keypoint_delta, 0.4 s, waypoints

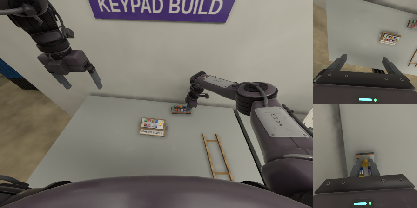R 252 655 482, 0 100 1, -1 1 -100, 27. L -275 264 299, 0 100 0, 100 0 0, 110. Base. Head 0 51. Camera 695, 0 78 62, 100 0 0

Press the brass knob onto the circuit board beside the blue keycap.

R500479500501499533500500467 L500500500 B500500500
